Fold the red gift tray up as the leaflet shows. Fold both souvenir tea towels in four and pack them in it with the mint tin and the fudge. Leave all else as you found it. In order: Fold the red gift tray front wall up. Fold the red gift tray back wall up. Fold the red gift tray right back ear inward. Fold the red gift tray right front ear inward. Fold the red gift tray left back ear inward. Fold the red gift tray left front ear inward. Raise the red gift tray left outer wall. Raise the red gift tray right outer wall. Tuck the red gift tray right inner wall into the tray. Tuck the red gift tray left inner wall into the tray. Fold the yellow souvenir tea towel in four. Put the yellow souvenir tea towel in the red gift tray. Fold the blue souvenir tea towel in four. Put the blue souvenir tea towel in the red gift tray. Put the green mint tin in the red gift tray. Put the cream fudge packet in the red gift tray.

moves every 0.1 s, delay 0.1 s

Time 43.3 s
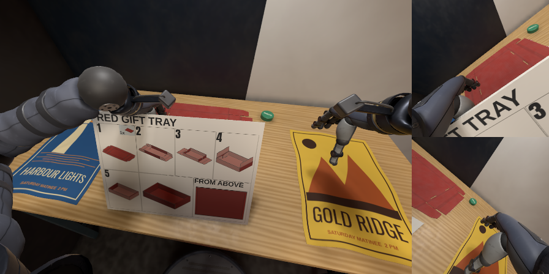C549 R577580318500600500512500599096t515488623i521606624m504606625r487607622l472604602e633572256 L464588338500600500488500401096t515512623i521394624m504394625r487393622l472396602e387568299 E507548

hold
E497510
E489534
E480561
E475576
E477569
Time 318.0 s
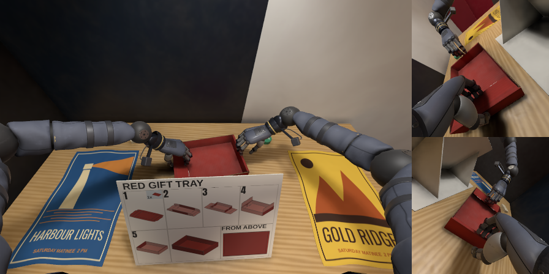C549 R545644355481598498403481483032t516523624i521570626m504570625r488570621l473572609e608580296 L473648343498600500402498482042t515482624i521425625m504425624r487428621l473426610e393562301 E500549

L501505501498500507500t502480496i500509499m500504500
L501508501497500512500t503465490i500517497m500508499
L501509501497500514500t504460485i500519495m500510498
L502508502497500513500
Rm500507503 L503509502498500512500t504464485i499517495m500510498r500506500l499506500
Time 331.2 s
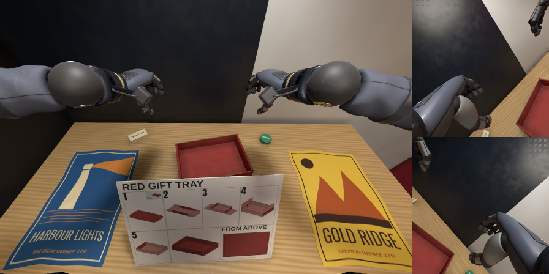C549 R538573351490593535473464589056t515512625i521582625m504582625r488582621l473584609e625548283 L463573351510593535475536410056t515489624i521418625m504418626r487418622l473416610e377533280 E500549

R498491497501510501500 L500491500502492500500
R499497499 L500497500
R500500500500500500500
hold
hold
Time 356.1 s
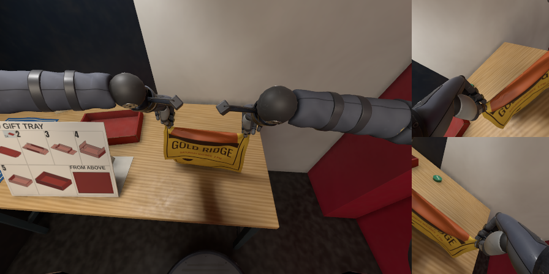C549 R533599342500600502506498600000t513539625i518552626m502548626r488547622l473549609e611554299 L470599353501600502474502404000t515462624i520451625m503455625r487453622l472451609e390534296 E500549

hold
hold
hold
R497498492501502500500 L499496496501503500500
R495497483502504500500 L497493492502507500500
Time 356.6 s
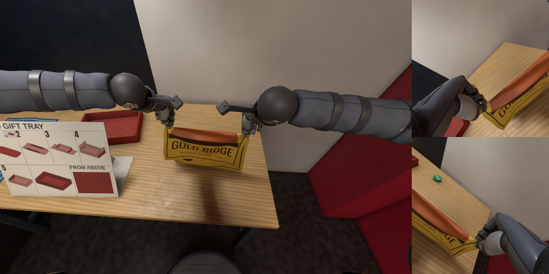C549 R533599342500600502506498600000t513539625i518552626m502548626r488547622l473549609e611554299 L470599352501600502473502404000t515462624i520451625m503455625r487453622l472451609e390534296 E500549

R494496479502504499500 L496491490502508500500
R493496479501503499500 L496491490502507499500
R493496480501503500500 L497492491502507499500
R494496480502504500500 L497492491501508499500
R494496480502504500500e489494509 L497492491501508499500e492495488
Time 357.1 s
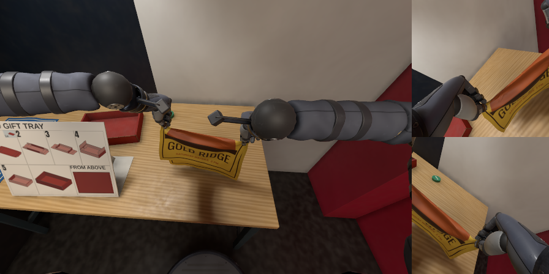C549 R530597331501600505513495599000t513539625i518552626m502548626r488547622l473549609e608554301 L468594348502600505460506408000t515462624i520451625m503455625r487453622l472451609e385534290 E500549

R494496480502504499500e488488509 L497492491502507500500e492496489
R494497480502504499500e487482509 L496492490502507499500
R494497481501503500500e486483508 L497492491501507499500
R496498488500502500500e491489505 L498495495
Re496495502 L500499500500502500500
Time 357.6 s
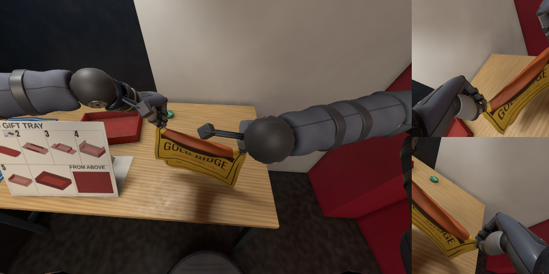C549 R527595321501600509520491598000t513539625i518552626m502548626r488547622l473549609e601548306 L467590343505600508449509415000t515462624i520450625m503455625r487453622l472451609e380534284 E500549

R503504504e502498498 L502508505
R504506508e505495496 L505510511
R504508509e506499496 L505513513
R504507510 L505513514
R504507510 L505514514
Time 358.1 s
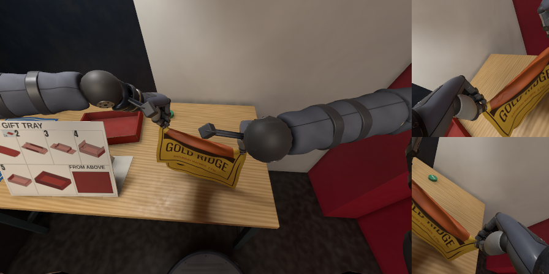C549 R528597324502600508520492598000t513539625i518552626m502548626r488547622l473549609e602545305 L468594348505600507448509415000t515462624i520450625m503455625r487453622l472451609e382535288 E500549

R504508509 L506514513
R504508509 L505513513
R504507508 L505512512
R502504505 L503508507
hold
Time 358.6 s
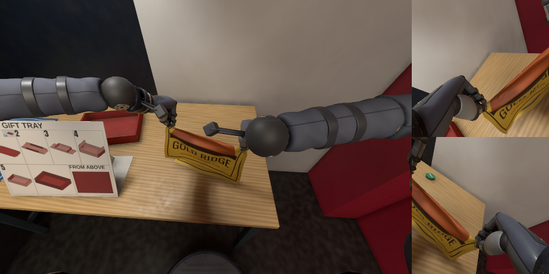C549 R530601329502600508520492598000t513539625i518552626m502548626r488547622l473549609e604547304 L471601354505600507448508415000t515462624i520450625m503455625r487453622l472451609e386537292 E500549

hold
R500500499
hold
hold
hold
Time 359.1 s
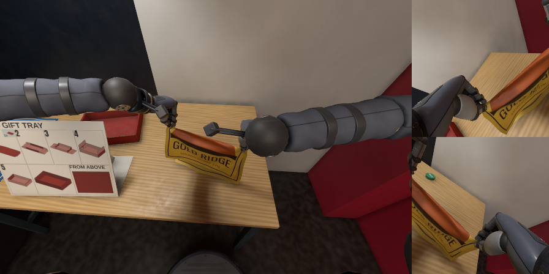C549 R530601329502600508520491598000t513539625i518552626m502548626r488547622l473549609e605548304 L471601355505600507448509415000t515462624i520450625m503455625r487453622l472451609e386538293 E500549

hold
hold
hold
hold
hold
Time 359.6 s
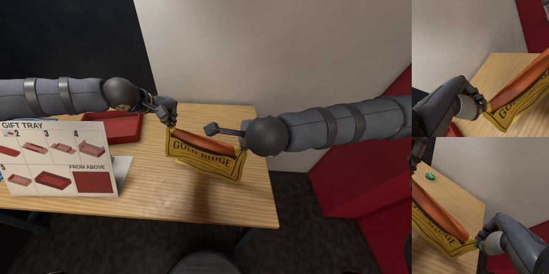C549 R530601329502600508520491598000t513539625i518552626m502548626r488547622l473549609e605548304 L471601354505600507448509415000t515462624i520450625m503455625r487453622l472451609e386538293 E500549

hold
hold
hold
hold
hold
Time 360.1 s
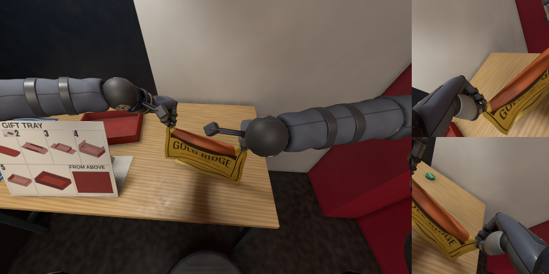C549 R530601329502600508520491598000t513539625i518552626m502548626r488547622l473549609e605548304 L471601354505600507448509415000t515462624i520450625m503455625r487453622l472451609e386538293 E500549

hold
hold
hold
hold
hold
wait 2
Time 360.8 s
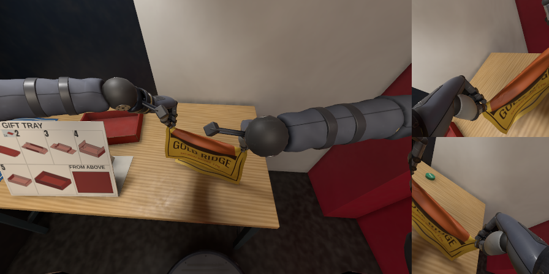C549 R530601329502600508520491598000t513539625i518552626m502548626r488547622l473549609e605548304 L471601354505600507448509415000t515462624i520450625m503455625r487453622l472451609e386538293 E500549

hold
R500503501 L500506501e503499503
R500506501499500500500 L500512501499499501500
R500507501 L501515501
R501508502499501500500 L501515500499499501500
R501508502499501500500 L501514500
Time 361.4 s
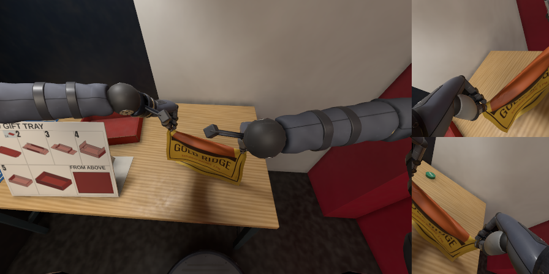C549 R530604329502600507520492598000t513539625i518552626m502548626r488547622l473549609e604549304 L471606355504600506449507415000t515462624i520450625m503455625r487453622l472451609e387539294 E500549

R500507501 L500514500499500501500
R500507501499500500500 L500514500
R500507501499501501500 L500513501499499500500
L500508501
hold
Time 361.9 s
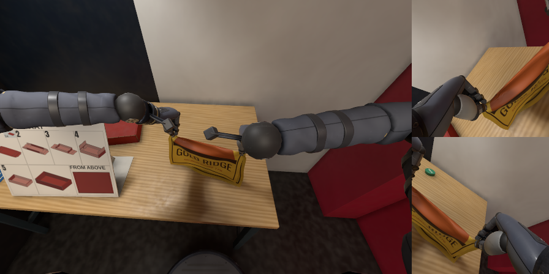C549 R530608330501600505522495597000t513539625i518552626m502548626r488547622l473549609e604552304 L471614355503600504450505414000t515462624i520450625m503455625r487453622l472451609e389543296 E500549

hold
hold
hold
hold
R501499501 L500499500
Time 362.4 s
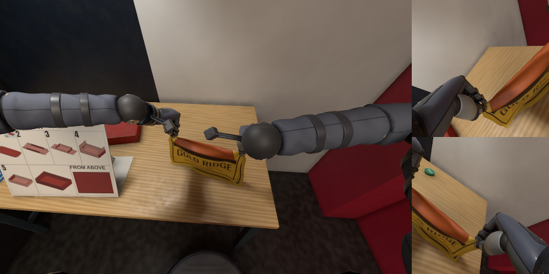C549 R530608330501600506522494597000t513539625i518552626m502548626r488547622l473549609e604552304 L471614355503600504450505414000t515462624i520450625m503455625r487453622l472451609e389543297 E500549

hold
hold
hold
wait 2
R503505507499500500500 L502506507500500501500
R507511515 L505512515499499501500
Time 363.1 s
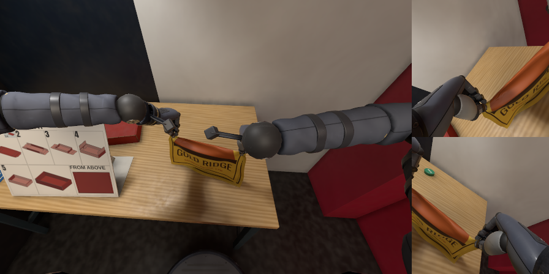C549 R530608331501600505522495597000t513539625i518552626m502548626r488547622l473549609e605552303 L471614355503600504450505414000t515462624i520450625m503455625r487453622l472451609e390544297 E500549

R509514519499500500500 L507515519
R510514519499500500500 L507515519499499501500e516503513
R509515520 L507517518500498501500
R509516520e503505497 L507518518500498500500
R509517521e504505497 L507520518500498500500
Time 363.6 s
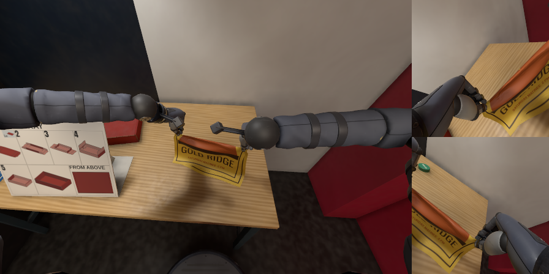C549 R535615341501600503522496597000t513539625i518552626m502548626r488547622l473549609e608555301 L475622365501600503452503413000t515462624i520450625m503455625r487453622l472451609e398547304 E500549

R509519522e502506498 L506520519501497500500
R510523524e500510499 L507523520
R510527525e499511500 L508525521501498499500
R511529526501500500500e498514500 L508526521501497499500
R510528526502500500500e497511501 L507525521502497500500
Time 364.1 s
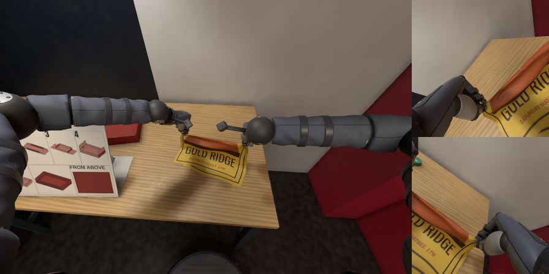C549 R539626352501600503522496597000t513539625i518552626m502548626r488547622l473549609e608559301 L479633375502600503455504411000t515462624i520450625m503455625r487453622l472451609e406554309 E500549

R510529524502500500500 L507523518502498500500
R509528522 L506521516501498500500
R509527521502500500500 L505520515501497499500
R508525519 L505518514502497499500
R505516512 L503511508
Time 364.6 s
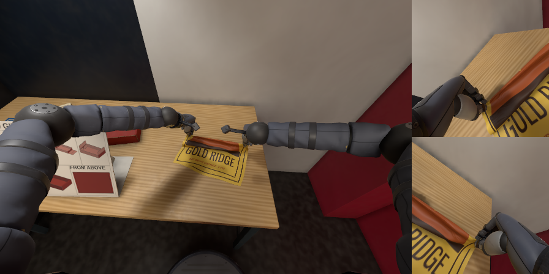C549 R544642365501600506522494597000t513539625i518552626m502548626r488547622l473549609e605566302 L483646384503600505459506409000t515462624i520450625m503455625r487453622l472451609e416563313 E500549

hold
hold
hold
R500500500 L500500500
hold
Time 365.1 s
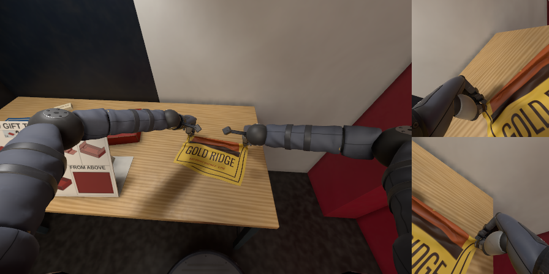C549 R546646368501600507522493597000t513539625i518552626m502548626r488547622l473549609e604569302 L484649387503600507460507408000t515462624i520450625m503455625r487453622l472451609e419566314 E500549

hold
R500499499501499499500
R499497499502499499500 L499496498505499499500
R499495498504499499500 L498492496510497497500
R499493498505499499500 L498490495512496495500
